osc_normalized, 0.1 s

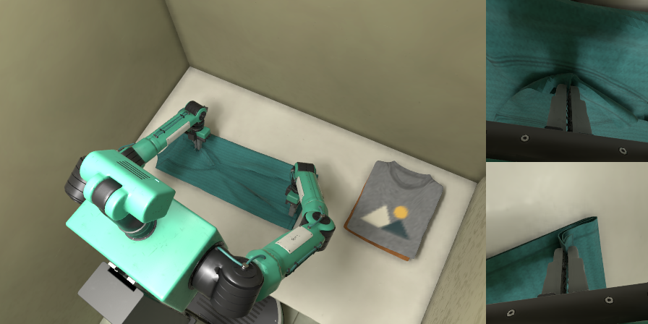R 483 -109 30, -52 -6 -85, -85 -8 53, 4. L 510 403 40, -29 -3 -96, 11 -99 0, 3. Base. Camera 6 -495 1792, 28 35 -89, 58 -80 -13

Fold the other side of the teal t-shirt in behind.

[0.000, 0.000, 0.000, 0.000, 0.000, 0.000, 1.00, 0.028, 0.006, 0.000, -0.003, 0.024, 0.001, 1.00, 0.000, 0.000, 0.000]
